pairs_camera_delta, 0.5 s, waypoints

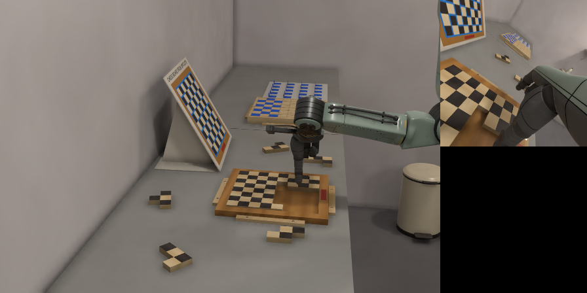R 230 55 1562, 3 86 50, 18 -50 85, 83, tips 19 -13 147, 20 125 148, 8 52 89, -13 48 79. Base. Camera 660, 0 -94 -34

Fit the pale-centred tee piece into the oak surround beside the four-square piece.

position x=-66 y=+12 z=-33 rotation rx=-0.3 ry=+0.0 rz=+0.0 grip=-25 thumb thumb_x=+0 thumb_y=+17 thumb_z=+1 index index_x=+0 index_y=-21 index_z=+2 middle middle_x=+0 middle_y=+0 middle_z=+0 ring ring_x=+0 ring_y=+0 ring_z=+0 | base forward=-1 left=+0 turn_left=+0.0
